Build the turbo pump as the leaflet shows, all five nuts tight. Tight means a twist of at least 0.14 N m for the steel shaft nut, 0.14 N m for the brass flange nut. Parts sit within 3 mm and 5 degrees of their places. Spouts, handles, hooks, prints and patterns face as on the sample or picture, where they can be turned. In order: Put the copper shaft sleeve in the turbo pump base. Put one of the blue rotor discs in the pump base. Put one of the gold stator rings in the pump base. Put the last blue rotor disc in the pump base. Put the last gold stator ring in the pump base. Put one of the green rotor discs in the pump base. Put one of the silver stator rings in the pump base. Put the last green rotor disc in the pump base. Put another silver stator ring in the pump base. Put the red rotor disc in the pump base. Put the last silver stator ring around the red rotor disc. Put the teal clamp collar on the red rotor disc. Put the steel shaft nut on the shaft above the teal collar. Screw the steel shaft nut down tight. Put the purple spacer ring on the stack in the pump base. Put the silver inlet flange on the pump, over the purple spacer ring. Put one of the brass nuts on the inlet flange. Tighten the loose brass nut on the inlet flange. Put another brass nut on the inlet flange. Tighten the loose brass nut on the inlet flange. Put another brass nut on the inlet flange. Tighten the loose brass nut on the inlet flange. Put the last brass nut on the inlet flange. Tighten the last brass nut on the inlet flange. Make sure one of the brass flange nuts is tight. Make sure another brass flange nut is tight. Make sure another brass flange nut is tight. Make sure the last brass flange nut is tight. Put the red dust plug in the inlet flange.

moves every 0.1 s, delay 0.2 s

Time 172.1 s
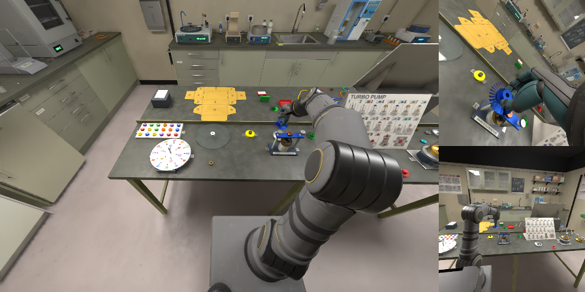C550 R572607381500600506500494600017t513523604i518554605m504551605e545546280 E500550

B499452499
B499457500
B499464500
B499470500
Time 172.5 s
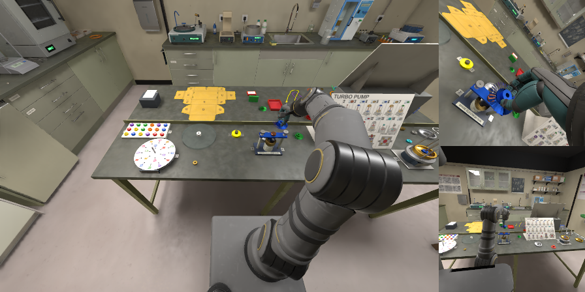C550 R572607380500600506500494600017t513523604i518554605m504551605e546546280 E500550

B499476500
B499482500
B500489500
B500495500
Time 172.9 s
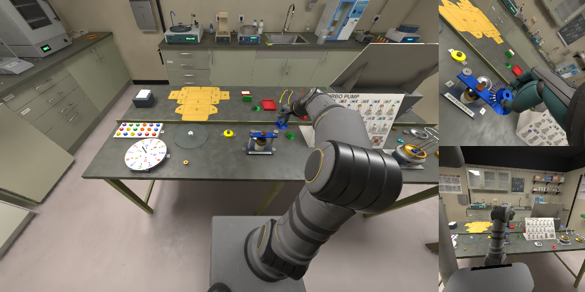C550 R572607380500600506500494600017t513523604i518554605m504551605e547546280 E500550

B500496500
B500492500
B500484500
B499477500
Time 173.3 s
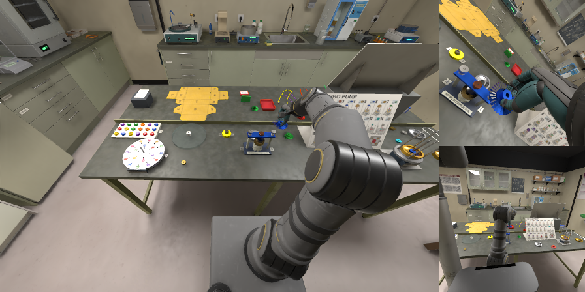C550 R572607380500600506500494600017t513523604i518554605m504551605e549546280 E500550

B499471500
B499465500
B499459500
B499453500
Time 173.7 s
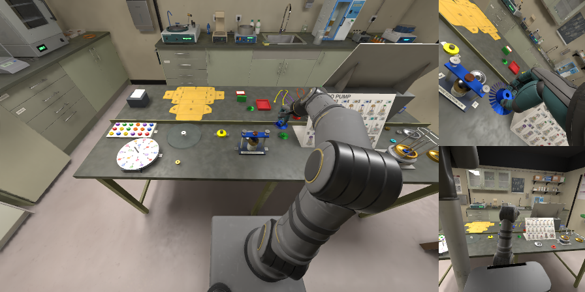C550 R572607381500600506500494600017t513523604i518554605m504551605e547546280 E500550

B499448500
B499443500
B498439500
B498435500
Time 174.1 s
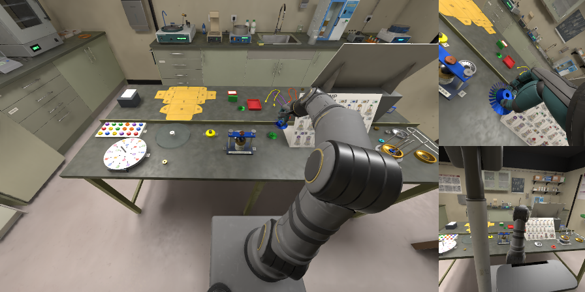C550 R572607380500600506500494600017t513523604i518554605m504551605e546546280 E500550

B498431500
B499428500
B499425501
B498423501
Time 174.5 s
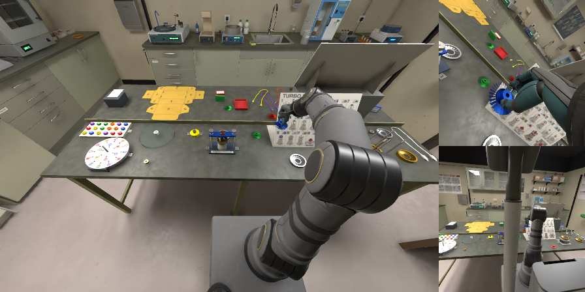C550 R572607380500600506500494600017t513523604i518554605m504551605e545546280 E500550

B498422500
B498421500
B498420500
B498420500
